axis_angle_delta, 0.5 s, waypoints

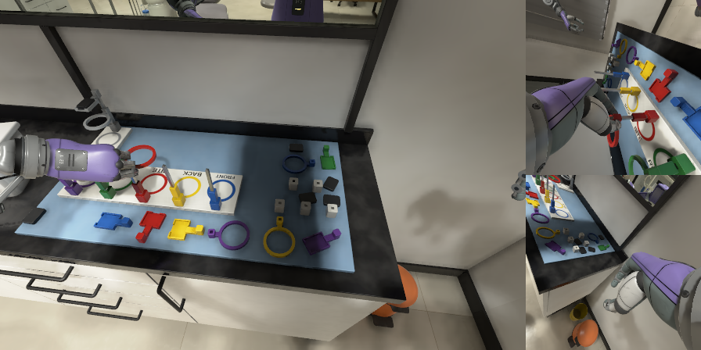R 345 -372 203, 0 0 -100, 84 54 0, 17, tips 15 24 124, 15 69 125, 7 44 74, -10 40 66. L 411 321 126, 66 -1 -75, -1 100 -3, 3, tips 14 -33 124, 17 -57 125, 7 -45 63, -10 -44 56. Base. Head 6 49. Camera 105 8 497, 65 7 -75, 10 -99 0

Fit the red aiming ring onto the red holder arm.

right position: 0.0 0.0 0.0; rotation: -0.99 -0.12 -0.05 0.1; thumb: 0.0 0.0 0.0; index: 0.0 0.0 0.0; middle: 0.0 0.0 0.0; ring: 0.0 0.0 0.0
left position: 0.0 0.1 -3.4; rotation: 0.03 -0.99 0.14 7.1; gripper: 0.0; thumb: 0.5 -1.6 -0.5; index: 0.2 1.6 -0.6; middle: 0.0 0.0 0.0; ring: 0.0 0.0 0.0
head: -0.1 -0.2
